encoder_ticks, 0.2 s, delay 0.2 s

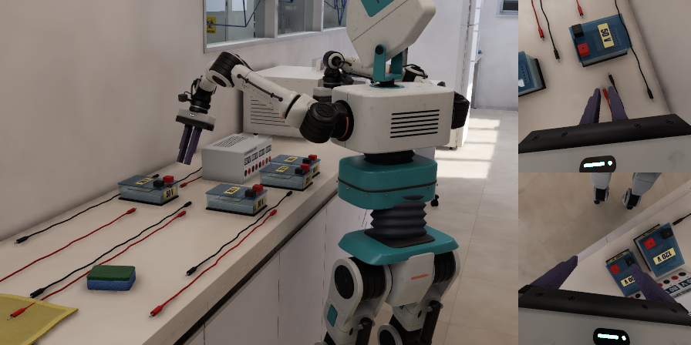R joints 100 19 -80 92 -80 103 -105, 438 -48 1078, 0 0 -100, 0 100 0, 128. L joints -55 142 32 71 110 -83 137, 520 472 1014, -11 35 -93, 86 50 9, 20. Torso joints 384. Base. Camera -1414 1147 1538, 86 -43 -27, -44 -90 1
3188,2267,1141,3099,1142,3221,855,128,1425,3663,2414,2852,3298,1107,3612,20,384,0,0,2048

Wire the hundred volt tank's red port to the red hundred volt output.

3188,2267,1141,3099,1142,3220,856,128,1298,3713,2461,2673,3345,1032,3612,20,385,0,0,2048
